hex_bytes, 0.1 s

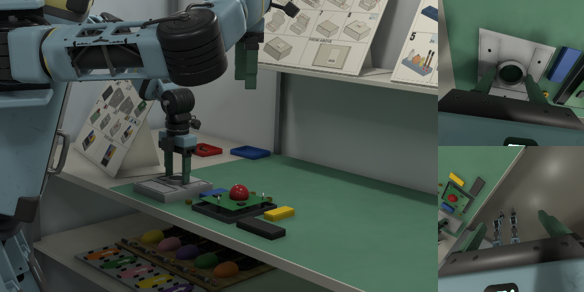R 55 190 1355, 0 100 0, 13 0 -99, 110. L -103 538 1877, 0 100 0, 68 0 -73, 61. Base. Camera 1362, 0 23 97, 100 -2 0

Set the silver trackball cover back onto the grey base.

80080080080080080000080680B773800800800878800800800
